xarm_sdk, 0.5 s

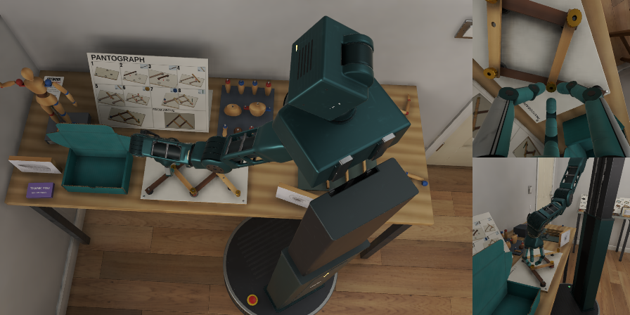R 406 267 872, 0 0 -100, 3 100 0, 23, tips 0 -20 153, 17 10 152, -17 10 152. Base. Camera -245 355 2328, 36 -19 -92, -48 -88 0
arm.set_servo_cartesian([405.5, 266.8, 872.3, 179.8, 0.2, 178.4])
arm.set_gripper_position(134)
arm.move_thumb(0.0, -20.4, 152.5)
arm.move_index(17.3, 10.0, 152.0)
arm.move_middle(-16.9, 9.7, 152.5)
base.move(0.0, 0.0, 0.0)

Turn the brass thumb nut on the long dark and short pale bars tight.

arm.set_servo_cartesian([406.3, 265.4, 871.8, 167.8, -0.1, 203.2])
arm.set_gripper_position(74)
arm.move_thumb(0.0, -14.5, 152.5)
arm.move_index(13.0, 7.8, 152.2)
arm.move_middle(-11.5, 6.5, 152.6)
